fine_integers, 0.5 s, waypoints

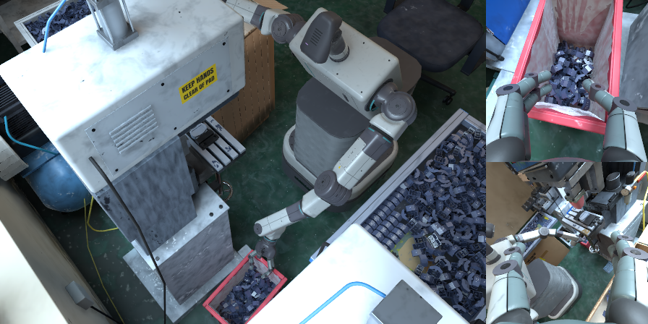R 505 -391 1103, 37 80 -47, 69 -58 -44, 126, tips 0 -75 146, 12 74 147, -12 74 147. L 739 191 230, 61 24 -75, 26 -96 -10, 47, tips 0 33 146, 12 -32 147, -12 -31 147. Camera 1105 577 2100, -31 -39 -87, -75 67 -3
50514,-39108,110304,-20869,-6667,-8880,12610,0,-7490,14558,1152,7366,14673,-1151,7366,14673,73912,19139,23009,-27609,-3069,-10113,4729,0,3286,14577,1151,-3167,14671,-1151,-3138,14724

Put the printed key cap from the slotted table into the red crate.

50497,-39129,110302,-20870,-6668,-8863,12610,0,-7487,14560,1151,7360,14675,-1152,7360,14675,71582,16996,33167,-27696,-2814,-9973,5391,0,3541,14566,1152,-3489,14657,-1152,-3465,14710
